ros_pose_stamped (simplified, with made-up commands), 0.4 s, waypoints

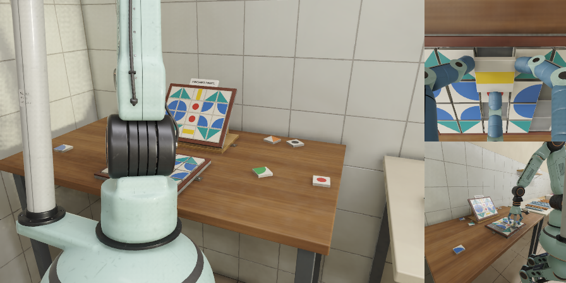R 210 198 52, 0 0 -100, 51 86 0, 51, tips 0 -35 147, 29 17 147, -27 16 146. Base. Camera -494 -351 471, 85 38 -37, 40 -92 -1
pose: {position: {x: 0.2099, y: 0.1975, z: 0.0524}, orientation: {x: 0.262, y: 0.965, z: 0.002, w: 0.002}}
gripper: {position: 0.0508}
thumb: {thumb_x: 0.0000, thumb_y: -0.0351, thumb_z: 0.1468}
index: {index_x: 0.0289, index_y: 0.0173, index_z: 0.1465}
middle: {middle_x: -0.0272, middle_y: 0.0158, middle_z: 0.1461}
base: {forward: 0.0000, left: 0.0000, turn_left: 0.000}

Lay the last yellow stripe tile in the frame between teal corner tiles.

pose: {position: {x: 0.2105, y: 0.1984, z: 0.0403}, orientation: {x: 0.262, y: 0.965, z: 0.002, w: 0.000}}
gripper: {position: 0.0359}
thumb: {thumb_x: 0.0000, thumb_y: -0.0292, thumb_z: 0.1455}
index: {index_x: 0.0226, index_y: 0.0127, index_z: 0.1450}
middle: {middle_x: -0.0216, middle_y: 0.0128, middle_z: 0.1452}
base: {forward: 0.0001, left: 0.0000, turn_left: 0.000}
